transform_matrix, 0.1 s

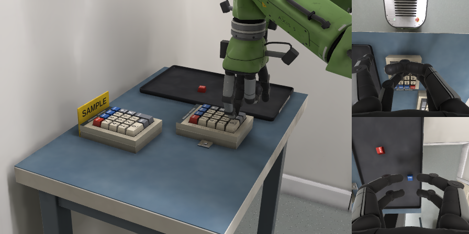R 442 -215 62, 15 0 -99, -1 -100 0, 24, tips 18 -20 131, 18 20 131, -18 20 130, -18 -20 131. L 355 55 66, -3 0 -100, 1 100 0, 40, tips 18 -29 102, 18 -84 141, -18 -7 148, -18 7 148. Base. Camera 126 841 452, 38 -81 -44, -90 -44 2
right matrix: 0.989 -0.007 0.147 0.442 -0.007 -1.000 0.001 -0.215 0.147 -0.002 -0.989 0.062; gripper: 0.024; thumb: 0.018 -0.020 0.131; index: 0.018 0.020 0.131; middle: -0.018 0.020 0.130; ring: -0.018 -0.020 0.131
left matrix: -0.999 0.012 -0.031 0.355 0.012 1.000 -0.003 0.055 0.030 -0.003 -1.000 0.066; gripper: 0.040; thumb: 0.018 -0.029 0.102; index: 0.018 -0.084 0.141; middle: -0.018 -0.007 0.148; ring: -0.018 0.007 0.148
base: 0.000 0.000 0.000

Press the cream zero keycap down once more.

right ring: -0.018 -0.021 0.131
left matrix: -0.999 0.012 -0.031 0.354 0.012 1.000 -0.003 0.056 0.031 -0.003 -1.000 0.062; gripper: 0.045; index: 0.018 -0.090 0.138; middle: -0.018 -0.004 0.147; ring: -0.018 0.004 0.147
